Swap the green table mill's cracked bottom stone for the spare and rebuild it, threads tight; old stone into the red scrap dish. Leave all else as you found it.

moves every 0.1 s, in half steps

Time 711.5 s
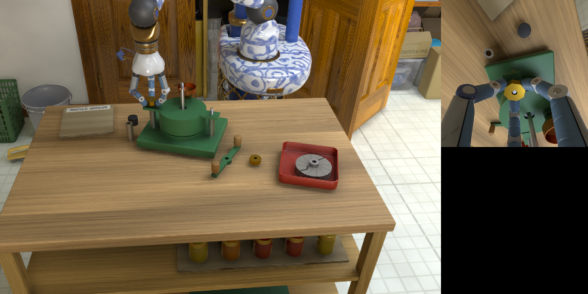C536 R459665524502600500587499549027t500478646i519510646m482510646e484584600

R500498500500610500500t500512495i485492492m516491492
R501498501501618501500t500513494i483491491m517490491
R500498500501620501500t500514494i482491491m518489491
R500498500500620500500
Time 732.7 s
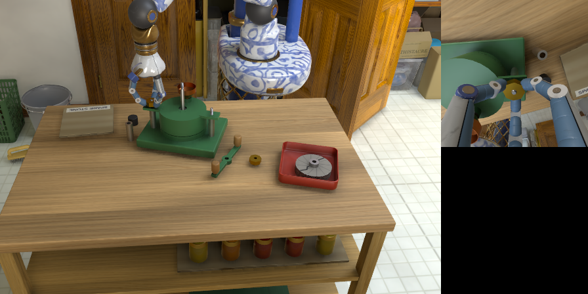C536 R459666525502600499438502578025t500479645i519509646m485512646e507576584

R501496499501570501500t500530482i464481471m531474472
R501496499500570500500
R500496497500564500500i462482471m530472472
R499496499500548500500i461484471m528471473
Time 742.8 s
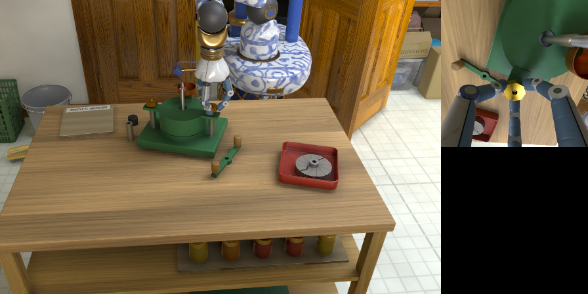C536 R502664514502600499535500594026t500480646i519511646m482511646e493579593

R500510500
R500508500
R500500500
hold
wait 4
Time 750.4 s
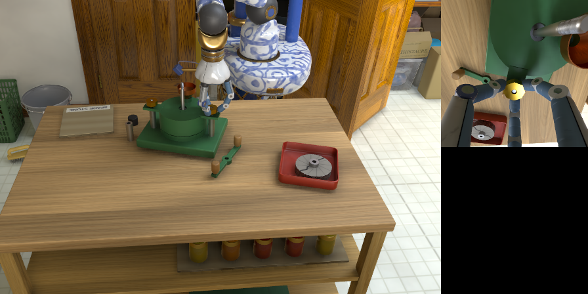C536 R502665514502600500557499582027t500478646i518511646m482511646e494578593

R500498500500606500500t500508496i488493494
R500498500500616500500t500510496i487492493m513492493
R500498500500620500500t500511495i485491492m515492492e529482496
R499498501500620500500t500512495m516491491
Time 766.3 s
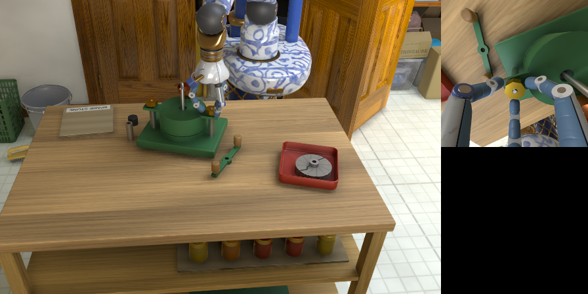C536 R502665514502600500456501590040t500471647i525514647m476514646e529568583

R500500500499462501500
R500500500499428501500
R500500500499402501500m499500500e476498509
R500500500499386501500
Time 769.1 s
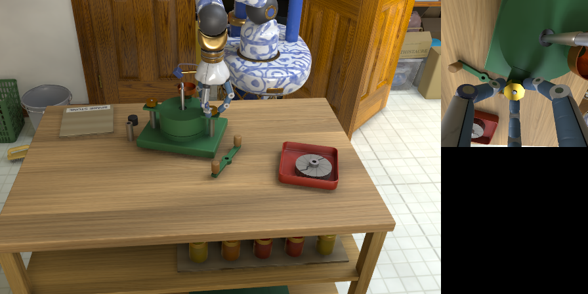C536 R502666514502600500536500593031t500476647i520512647m480512647e493579593

Ri496497500m504497500
Rt500510497i491494496m509495496
R500500500500508500500t500523490i476486485m523487485
R500500500500538500500t500532482i465480472m535480472e504498502
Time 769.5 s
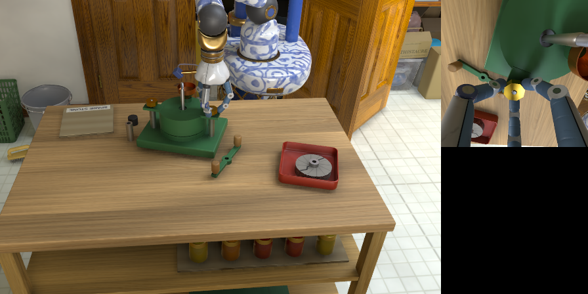C536 R502666514502600500537500593027t500478646i519510647m482510646e493579593

R501500501500572500500t500532480i463479469m536479470
R501498501500598500500t500531481i464479470m535480471
R501498501500612500500m536482472
R501496501501620499500t500530482i465478471
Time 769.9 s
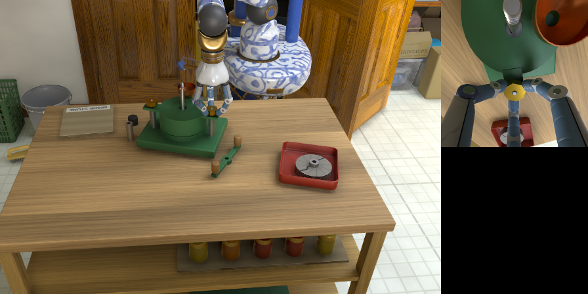C536 R502666514501600499586499551025t500479646i517511646m482509646e498576592

R501496501501622499500m536482471
R501496501500622500500
R503496503500622500500
R503496503501622499500e526486495
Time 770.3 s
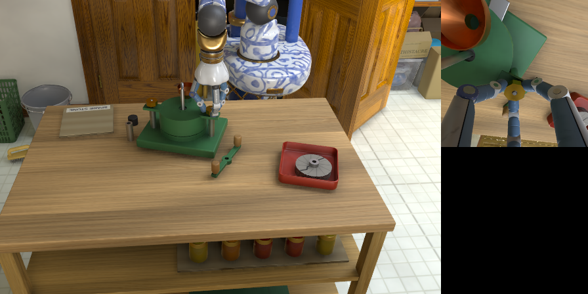C536 R502666514502600499594498465025t500479646i517511646m482509646e505572591

R501496501501622499500
R503496503500622500500i466477471m537483471
R503496503500622500500
R501496501501622499500
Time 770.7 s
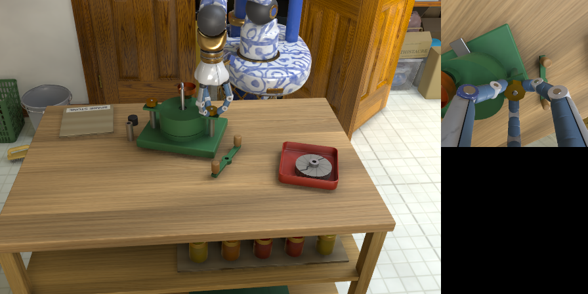C536 R502666514501600499531499405025t500479645i517511646m482509646e511570589

R503496500501620499500
R504496502500620500500
R504496502500620500500
R503494500501620499500e520496495
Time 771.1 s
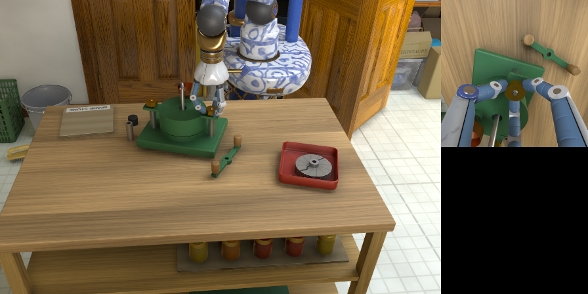C536 R502666515501600500445500416025t500480645i518511646m483510646e517568587

R503494500501620499500
R503494500500622500500
R503494500500618500500
R503494500500598500500
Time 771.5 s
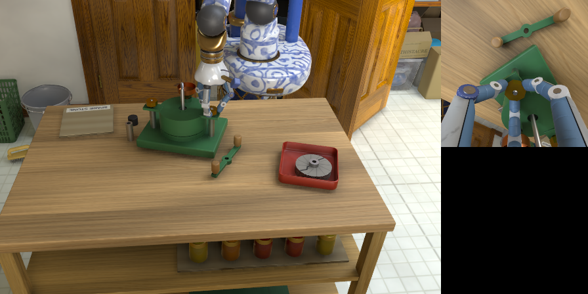C536 R502666515502600500401502489025t500480645i519511646m483510646e522568586

R501494499500580500500
R501494499500572500500
R500494500500570500500
R500494500500570500500t500528484i461483470m532475472
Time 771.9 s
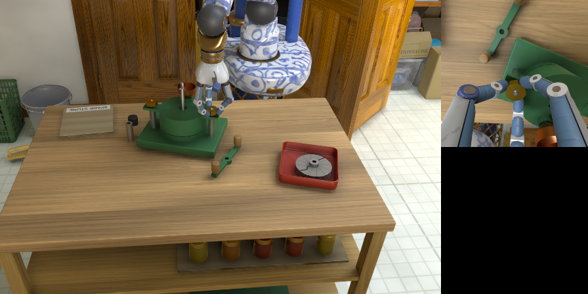C536 R502666514502600500410502544025t500481645i522505646m488517645e526568585

R500494500500570500500i459486469m529472472
R499494501501570499500i458491470m527469472
R499494501501572499500i457494471m525467472
R499494501500570500500i457496471m524466472e509498498
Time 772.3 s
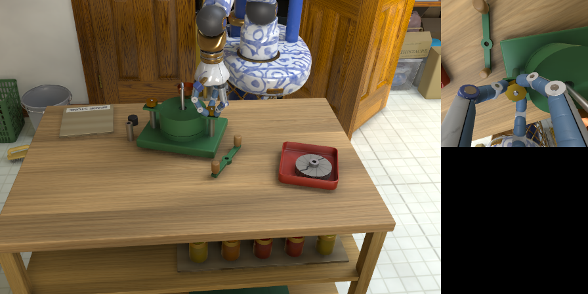C536 R502666514502600500444502583025t500482645i522499644m491519644e529568583

R500494503501566501500t501527484i457497471m523464471
R498494504501552501500t501527484i456499472m523462471
R501494504501536501500t501527484i456501472m522461470
R500498503500496500500t501527484i456502472m521460471
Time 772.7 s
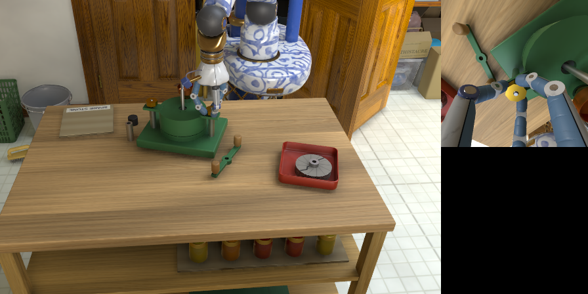C536 R502667514502600499478501598025t500481645i521498644m491520644e530568583

Rt501527484i455504472m520458470
Rt501527484i455504472
Rt502527484i455505472m520457469
Rt502527484i455506472m520456469
Rt502523487i458503474m521460471
Rt501510496i479501492m512479490
Rt500499500i500500501m500500501
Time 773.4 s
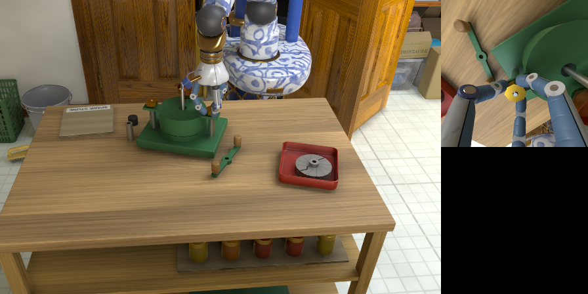C536 R502666514502600499471502596026t500480645i521499644m490519645e530568583

R501498501500498500500i501501500m499501500
Rt500499500i501502500m498501500
R501500501500498500500t500499499i500502499m498500499
Rt500496500i502504500m495501500
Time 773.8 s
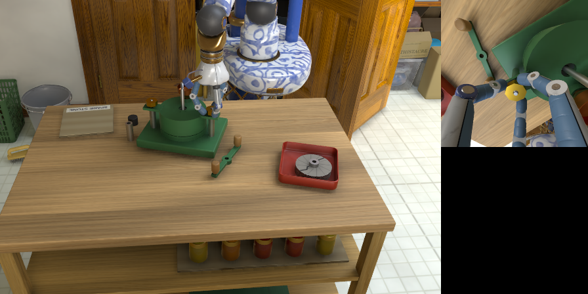C536 R502666514502600499469502595031t500478645i524500645m488521645e530568583

R500498500500498500500t500490500i505511501m488499501
R500496500500496500500t500491501i507513501m488497501
R499482501t500495501i503515501m490496501
R499460501t500500501i497506501m497494501
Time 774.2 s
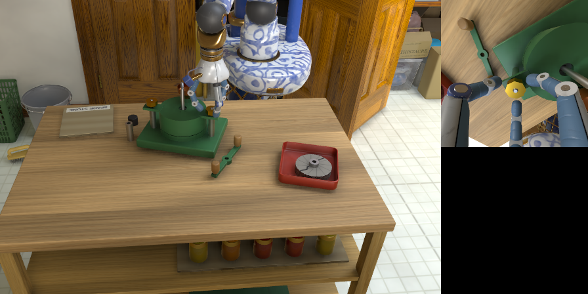C536 R502664514502600499468502595046t500469646i529515646m476517646e530567584

R489434502500496500500t500504501m501495501
R473416503500488500500t500504500
R444418507500480500500t500505500i496498500m503498500
R418430508501474501500t500503499i496498499m503498499
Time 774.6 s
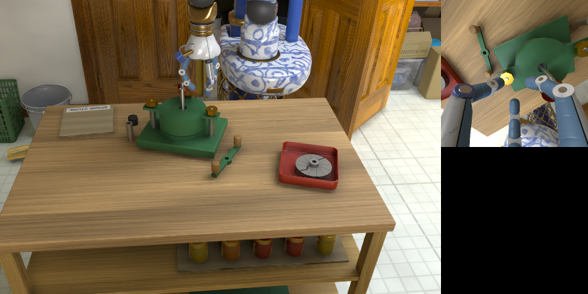C536 R493647515502600499458502591037t500474647i524514647m478513647e528565587

R398450510501472501500t500510496i487493495m513492494
R389472509500470500500t500501500i499500500m501499500
R385496510500470500500t500506498i493496497m507496497
R384516509500472500500t500496502i505502503m494504503
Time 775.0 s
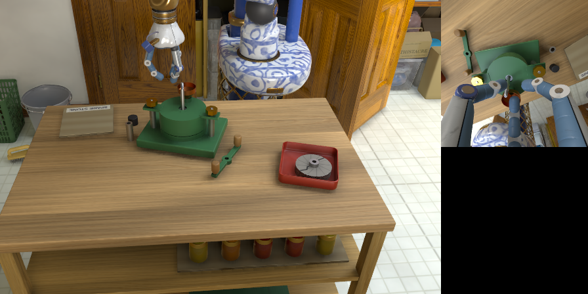C536 R470643516502600499439502579023t500480645i517510644m484509644e517570584

R389536509500472500500m495503502
R396554508499472501500
R409572507500470503500t500498501
R426588505500470503500
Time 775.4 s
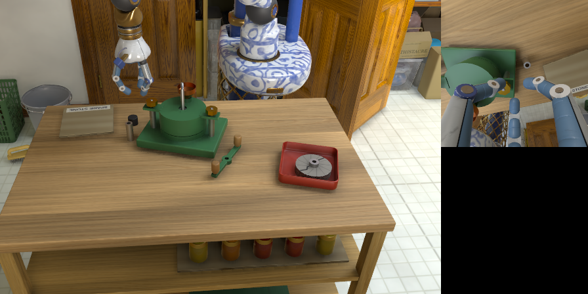C536 R449656518502600500423502564033t500475647i522512647m479513647e503583579

R449596503499474501500
R467594503499478501500
R484574501499486501500e479526498
R496552498
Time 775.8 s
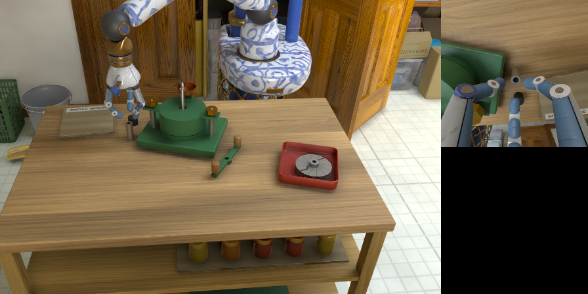C536 R442673518502600499415502553034t500475647i522512647m479513647e496592577

R500528500
hold
hold
hold
R497508500500498500500
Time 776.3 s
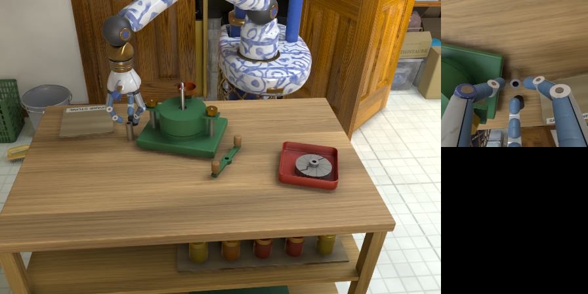C536 R443676518502600499415502553034t500475647i522512647m479513647e495593577

R496520498500496500500
R497526500
R500526500500498500500
R500520500500498500500
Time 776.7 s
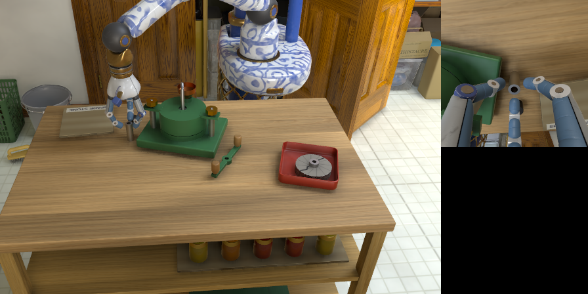C536 R442681518502600499414502552034t500475647i522512647m479513647e494595576

R500512500500496500500t500503500i497498500m502498500
R500506500500498500500t500509500i495497500m507496500
R500502500500502500500t500506500i495497500m509495500
R500500500t500506500i494497500m505497500
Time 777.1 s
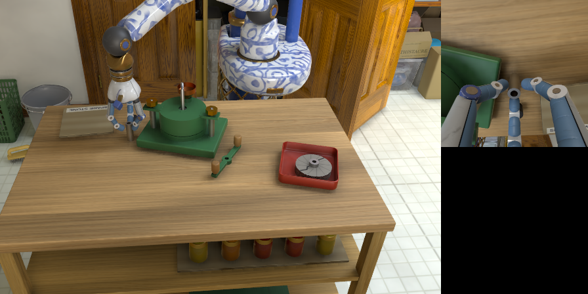C536 R442683518502600499414502551023t500482647i518510647m483510647e494596576

R500498500500502500500t500504500i494497500m504497500
R500498500500504500500t500503499i496498498m503498498
Rt500507496i492495495m509495495
Rt500511494i487492491m515492491
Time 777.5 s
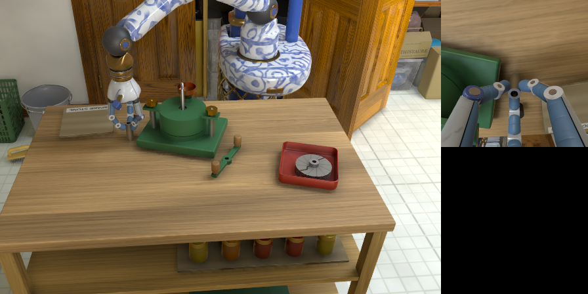C536 R442682518502600499415502553015t500484647i514508646m487508646e494596576

Rt500513494i485492491m516491491
Rt500512494
hold
R501498501
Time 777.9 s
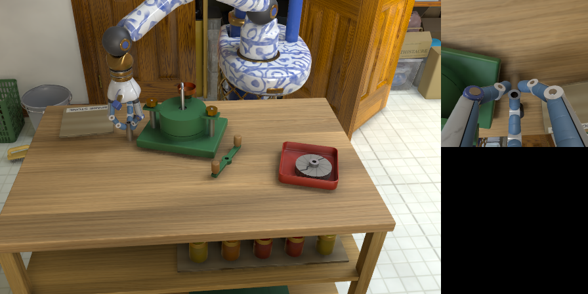C536 R442682518502600499415502553013t500486646i513507645m487508646e494596576

R501486501m515490491
R500470500
R500444500500492500500
R503418500500482500500
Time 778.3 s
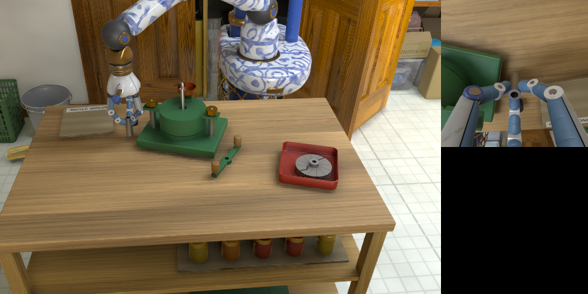C536 R442676518502600499414502551013t500486646i513507645m487508646e495594577

R511396503500470500500
R518386505500462500500i486494493
R529384506500458500500
R539386505500458500500
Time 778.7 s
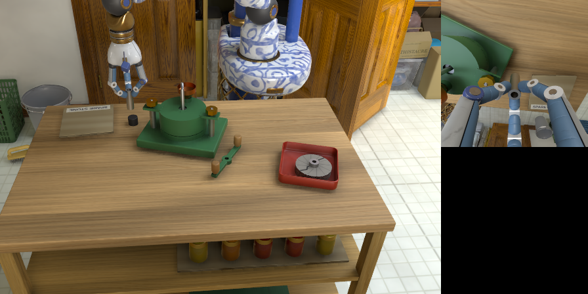C536 R446653519502600499404502527013t500486646i513507645m487508646e498585581

R555394507500458500500
R569404507501458499500
R585418509501456499500
R596434510501458499500
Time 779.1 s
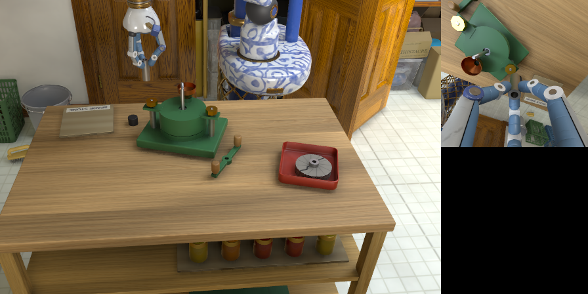C536 R459632520501600499400501495013t500486646i513507646m487508646e507573587

R599456510500462497500
R594478509500470497500
R569500507500482500500
R541512503500492500500
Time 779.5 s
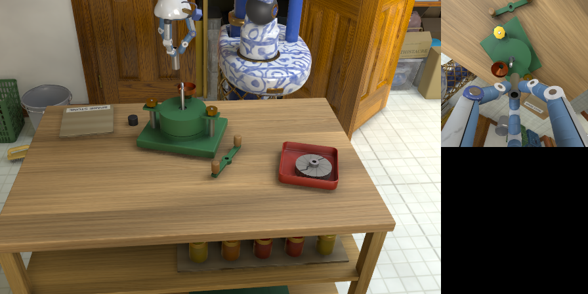C536 R478627523502600499404501474013t500486646i513507646m487508646e518564594

R517512501
hold
R501500501
hold
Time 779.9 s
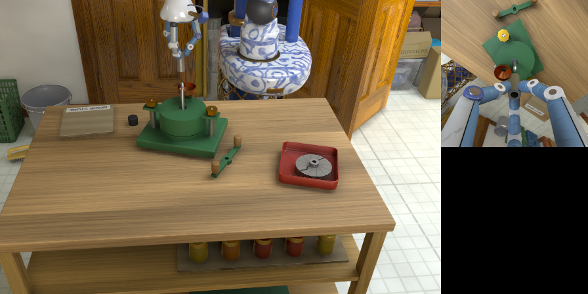C536 R481628523502600499404502473013t500486646i513507646m487508646e519563595

R500502500
R501514499501500499500
R504528496504500499500
R503538497
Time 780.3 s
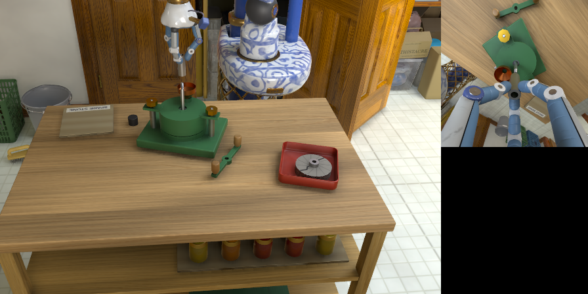C536 R481633523503600501404503473013t500486646i513507646m487508646e519564594

R501538499i487494493m516490490e492502500
R501528501
R500518500
R501508499
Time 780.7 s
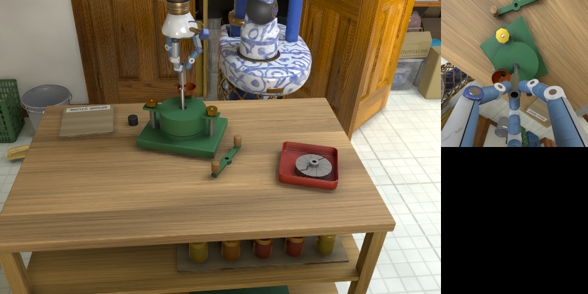C536 R481638523503600501404503473013t500486646i513507646m487508646e517564594

R500502500
hold
hold
R500516500
R500536500
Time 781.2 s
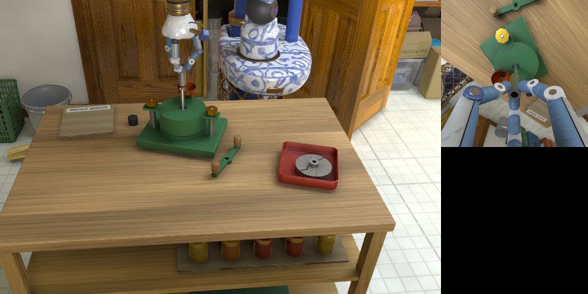C536 R481640523503600501404503473013t500486646i513507646m487508646e517564594

R501560499
R501576499
R501574499
R500562500
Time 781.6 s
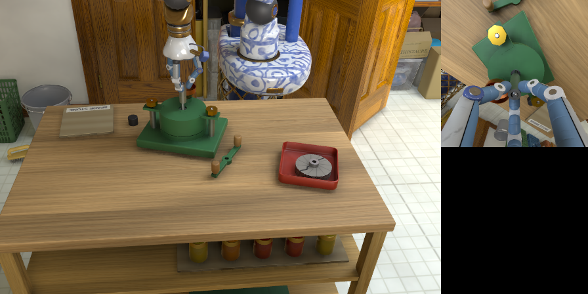C536 R481654522503600502404503473013t500486646i513507646m487508646e516566591

R501540501
R501522501
hold
hold
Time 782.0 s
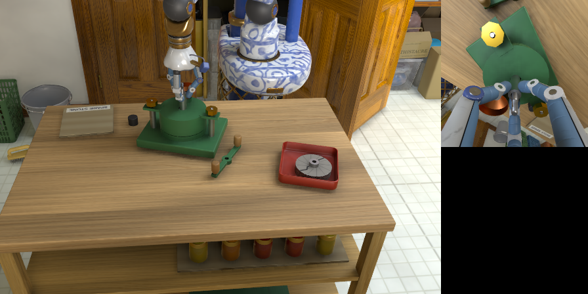C536 R481660523502600501404503473013t500486645i513507646m487508646e515567590

Ri487495493
hold
R500500500
hold
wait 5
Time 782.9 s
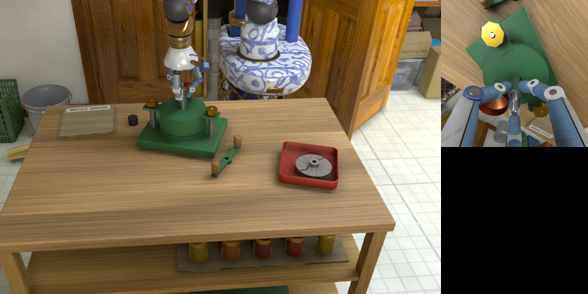C536 R481660523502600501404503473013t500486645i513508645m487508646e515567590

hold
Rt499510495i487495494
R500502500500498500500t500505498i494498498m508495496
Rt500499500i500500501m500500501
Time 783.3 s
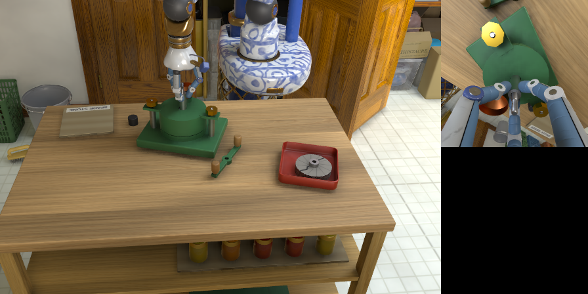C536 R481660523502600501404503472014t500486646i513508646m487508646e515567590

R501502499500498500500i501500500m499500500
R501502499500496500500t500498500i501501500m499501500
Rt500498500i502501499m499501499
R500500500500498500500t500497500i503502499m498501499
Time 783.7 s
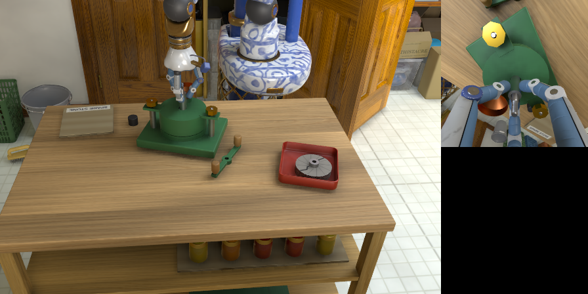C536 R481660522502600501404503471018t500483646i515509646m485509646e515567590

R500498500500498500500t500493500i506503500m494503500
R500496500500498500500
R499482501500498500500t500495501i504502501
R499466501t500497501
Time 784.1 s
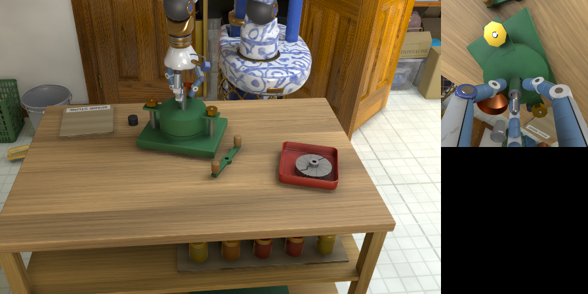C536 R481659522502600501405503469031t500477646i520512646m479512646e515567590

R500438500
R503418497500498500500t500497500i503502500m497501500
R519426482500488500500t500492500i508505500m493504500
R540454461500472500500m493504500
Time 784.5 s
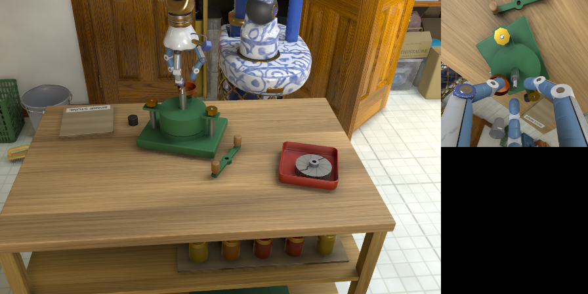C536 R483644521502600501406502466038t500473647i523513646m477513646e517565592

R564492436500450500500
R580526419499432499500t500498500
R583556416497424500500
R576576423497422500500
